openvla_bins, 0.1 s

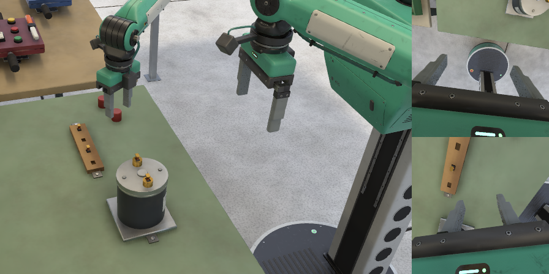R -224 -76 1344, -11 79 60, 56 -45 69, 55. L 93 -56 945, -10 79 60, -39 -59 71, 110. Camera 914, 10 -79 -60

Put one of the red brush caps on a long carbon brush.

122 122 143 129 117 119 128 128 128 128 128 128 128 255
